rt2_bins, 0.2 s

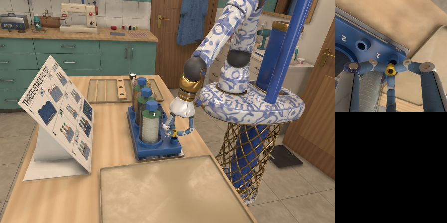R 447 281 80, 17 -1 -99, 2 100 -1, 20, tips 0 -20 132, 15 8 132, -15 8 132. Base. Camera 694 920 552, -28 -83 -49, -96 27 9

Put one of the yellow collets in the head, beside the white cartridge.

0 129 128 128 128 128 128 246 128 127 129 129 129 129 127 129 129 128 128 128
